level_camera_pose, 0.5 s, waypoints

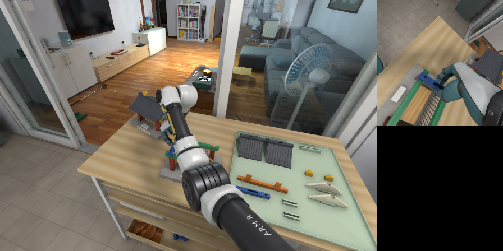R -51 499 542, 30 95 -9, -90 31 30, 11, tips 15 33 124, 24 59 125, 6 60 125, -10 43 56, -22 42 51. Base. Camera 630, 0 60 80, 100 -1 0
R487625386530595491410531530011t500500500i500500500m500500500r500500500l500500500 B500500500

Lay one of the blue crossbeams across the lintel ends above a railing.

R486625386516599496406517531000t502514495i499492497m500494497r500499500
